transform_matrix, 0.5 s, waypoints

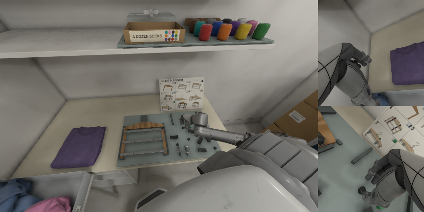R 451 -443 820, 0 0 -100, 99 -14 0, 26, tips 15 30 134, 25 71 135, 7 72 135, -11 44 71. L 495 449 1172, 0 0 -100, -100 0 0, 104, tips 9 10 133, 25 -112 135, 6 -113 135, -11 -113 131. Base. Head -29 46. Camera 124 -39 1535, 61 -33 -72, -48 -88 0
right matrix: 0.142 0.990 0.000 0.451 0.990 -0.142 -0.001 -0.443 -0.001 0.000 -1.000 0.820; gripper: 0.026; thumb: 0.015 0.030 0.134; index: 0.025 0.071 0.135; middle: 0.007 0.072 0.135; ring: -0.011 0.044 0.071
left matrix: 0.000 -1.000 -0.002 0.495 -1.000 0.000 0.000 0.449 0.000 0.002 -1.000 1.172; gripper: 0.104; thumb: 0.009 0.010 0.133; index: 0.025 -0.112 0.135; middle: 0.006 -0.113 0.135; ring: -0.011 -0.113 0.131
base: 0.000 0.000 0.000
head: -0.499 0.798

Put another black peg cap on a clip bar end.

right matrix: 0.143 0.990 0.000 0.452 0.990 -0.143 -0.003 -0.442 -0.003 0.001 -1.000 0.798; gripper: 0.017; thumb: 0.016 0.033 0.134; index: 0.025 0.067 0.135; middle: 0.007 0.068 0.135
left matrix: 0.000 -1.000 -0.002 0.495 -1.000 0.000 -0.001 0.449 0.001 0.002 -1.000 1.172
